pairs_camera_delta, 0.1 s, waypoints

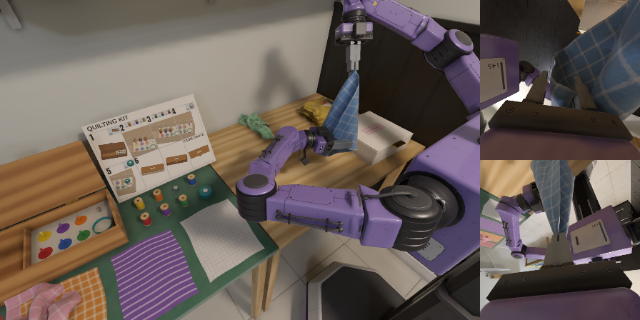R 351 -289 740, 4 99 12, 100 -4 2, 2. L 373 -72 847, 99 -1 14, -11 -66 74, 46. Base. Camera 717, -2 -74 -67

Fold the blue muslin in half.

R: rotation rx=-0.3 ry=+0.4 rz=+0.3 grip=+1 | L: position x=+2 y=-1 z=+1 grip=-6 | base forward=+0 left=+0 turn_left=+0.0
